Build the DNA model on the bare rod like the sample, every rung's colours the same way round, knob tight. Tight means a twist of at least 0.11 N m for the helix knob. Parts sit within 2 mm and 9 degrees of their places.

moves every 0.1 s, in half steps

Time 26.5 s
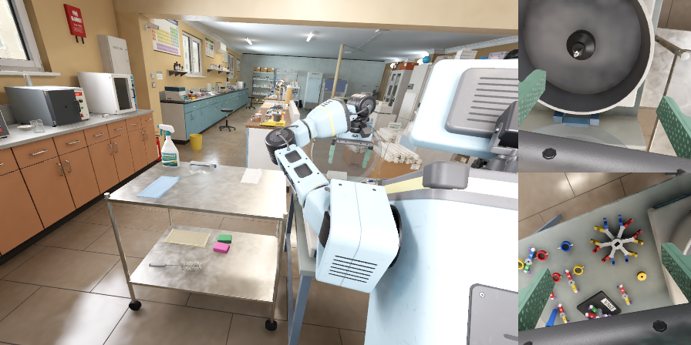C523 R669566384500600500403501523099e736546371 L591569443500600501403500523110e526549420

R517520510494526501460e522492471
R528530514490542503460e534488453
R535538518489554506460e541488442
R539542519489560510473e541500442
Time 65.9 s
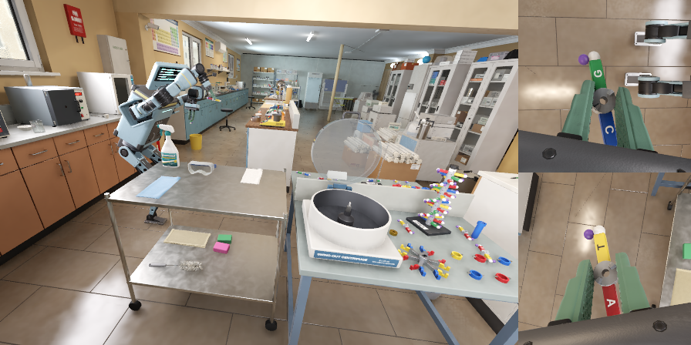C523 R424540668549586513526500404023e349536617 L362588714492597475405500532021e364539804

B538533456
B540534454
B542535453
B543536451
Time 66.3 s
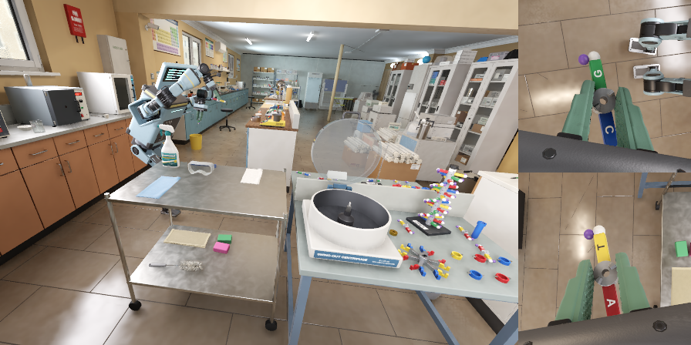C523 R434540660550586506513500401023e353536620 L379588714488597477410500544021e393539803

B543537450
B544537450
B545538449
B546539448
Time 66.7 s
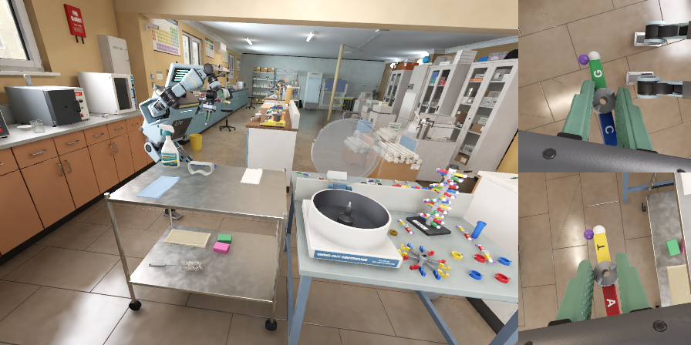C523 R443540650550586499498500400023e357536622 L398588712485597479418500558021e425539798

B546538448
B547539447
B546538448
B546539447
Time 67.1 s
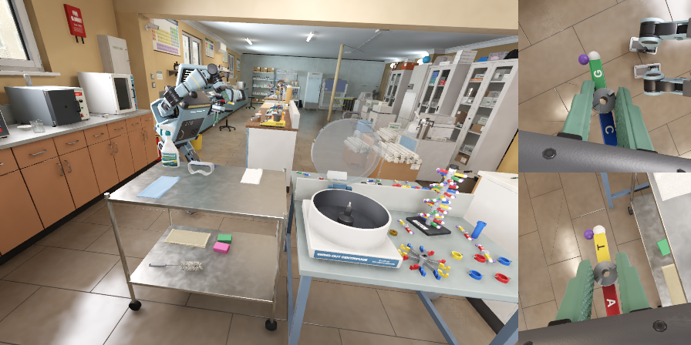C523 R451540640550586492484500401023e363536624 L414588707482597481427500568021e456539787

B546539447
B545538448
B545538449
B544537450
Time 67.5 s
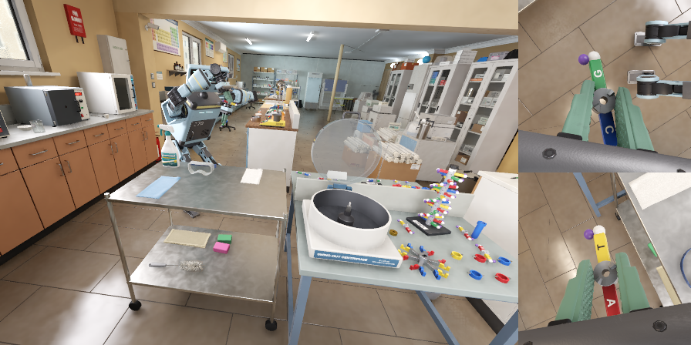C523 R458540625547586483467500406023e368536626 L433588698479597485440500580021e486539772

B544537451
B542536452
B541535453
B540534454
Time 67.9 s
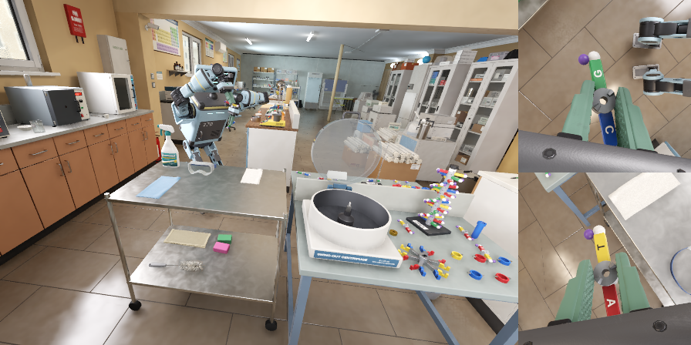C523 R462540614545586477455500411023e373536626 L447588690477597487451500587021e511539753

B538532457
B537531458
B535530460
B533529462
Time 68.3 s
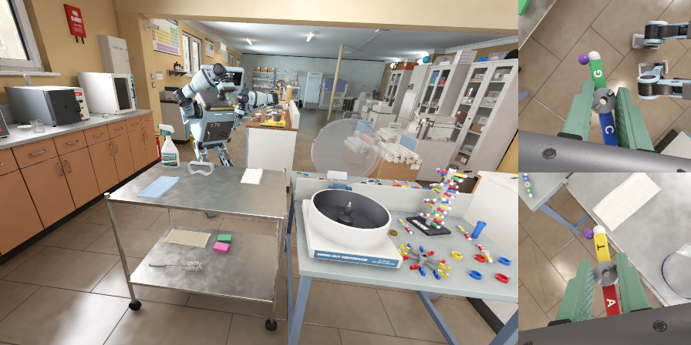C523 R464540602542586472444500417023e377536626 L459588679476597490462500593021e530539734

B531527464
B530526465
B528524468
B526523470
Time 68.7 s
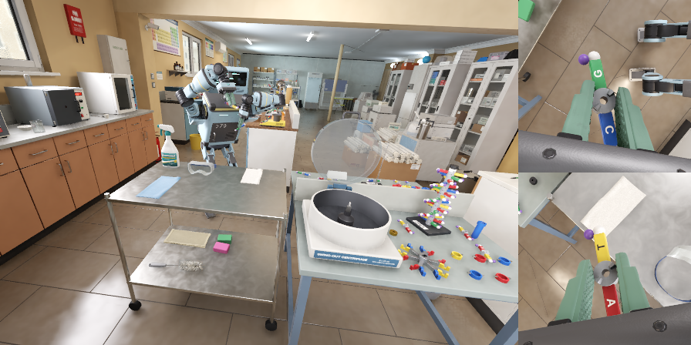C523 R465540593538586468436500423023e381536625 L467588670475597493472500596021e544539717

B523520474
B521519476
B518517478
B516514481
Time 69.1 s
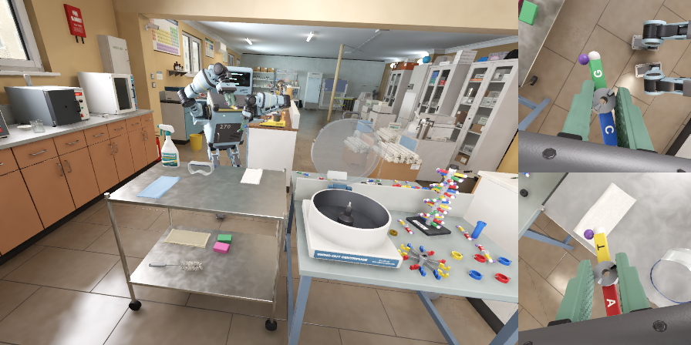C523 R465540585536587465430500429023e383536624 L473588662475597495480500598021e553539704

B514512484
B511510487
B508508490
B506505493
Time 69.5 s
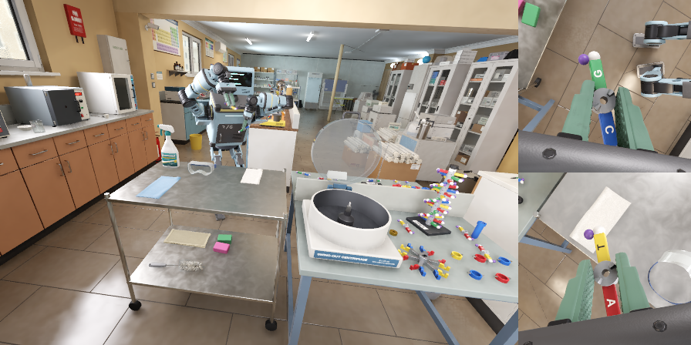C523 R464540582534587463427500431023e385536624 L476588658474597496483500599021e558539696

B504503496
hold
B500501499
B500502499
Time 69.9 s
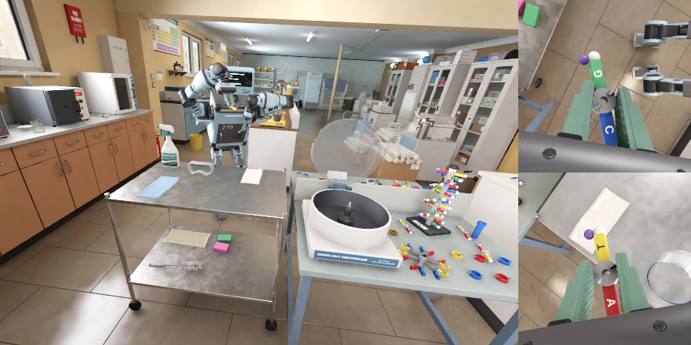C523 R464540581534587463427500432023e385536624 L476588657474597496484500599021e558539695

B501504499
B502505499
B502507498
B502508498
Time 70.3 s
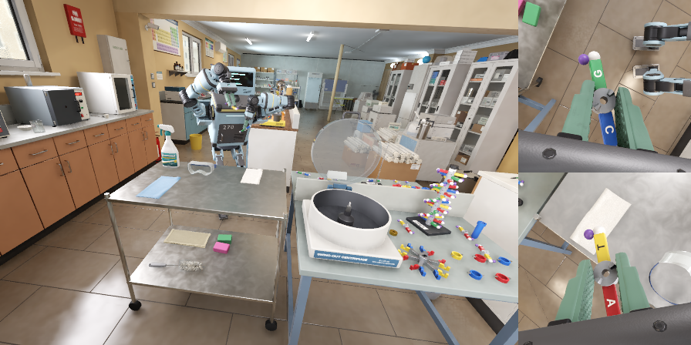C523 R466540582534587463427500432023e386536624 L478588657474597496484500599021e560539695

B502509498
B502510498
B503512497
B503513496
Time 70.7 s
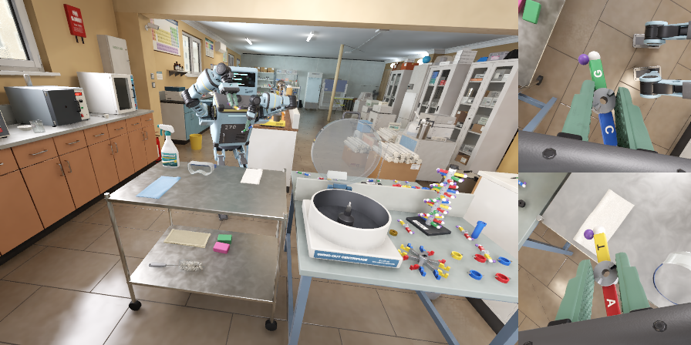C523 R469540582534586463426500433023e390536625 L482588658474597496485500599021e564539695

B503514496
B504516496
B505517496
B505518495
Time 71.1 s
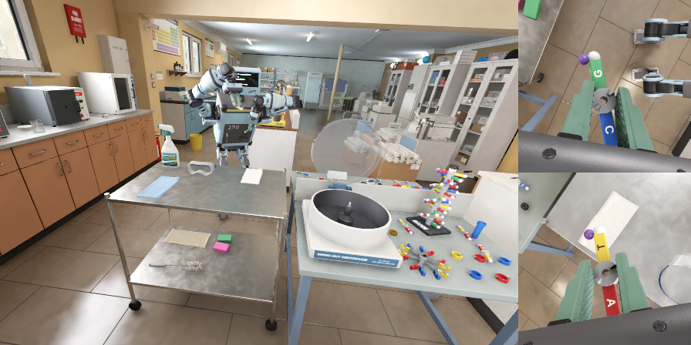C523 R473540583533586462425500433023e395536627 L487588659474597496486500599021e571539694

B504519495
B505521495
B505522494
B506523494
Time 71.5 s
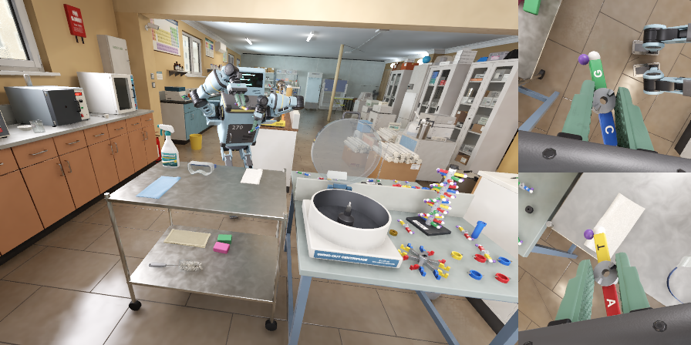C523 R481540584533586462424500435023e402536629 L496588660474597497488500599021e579539694

B506524494
B506525493
B506527493
B507528493
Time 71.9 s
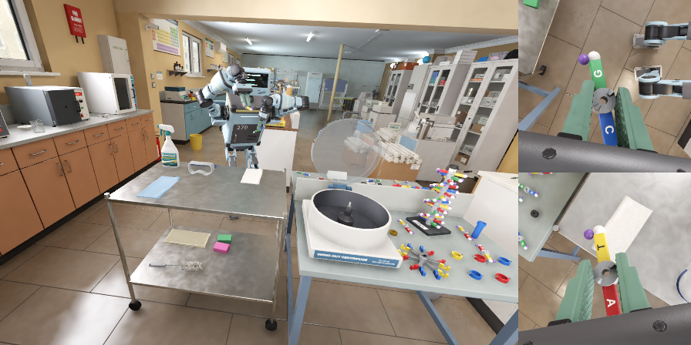C523 R489540585532586461423500436023e411536632 L505588661474597498490500599021e588539693

B507529493
B507529492
B508530492
B508531492
